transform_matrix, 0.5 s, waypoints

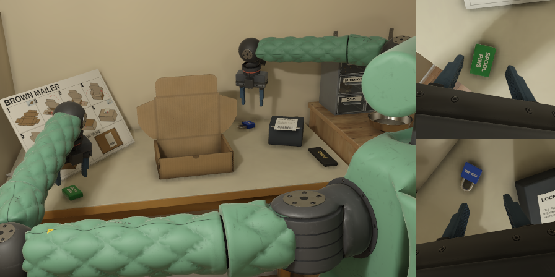R 976 -151 125, 12 -11 -99, -70 -72 0, 59. L 784 566 62, 26 6 -96, 24 -97 1, 72. Camera -534 713 698, 84 -38 -38, -42 -91 -2
right matrix: 0.705 -0.699 0.121 0.976 -0.690 -0.715 -0.114 -0.151 0.166 -0.003 -0.986 0.125; gripper: 0.059
left matrix: 0.934 0.242 0.262 0.784 0.235 -0.970 0.058 0.566 0.269 0.007 -0.963 0.062; gripper: 0.072

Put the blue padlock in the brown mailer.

right matrix: 0.217 -0.975 0.038 1.030 -0.962 -0.220 -0.164 -0.165 0.168 -0.001 -0.986 0.071; gripper: 0.077
left matrix: 0.933 0.251 0.259 0.784 0.241 -0.968 0.067 0.565 0.268 0.000 -0.964 0.063
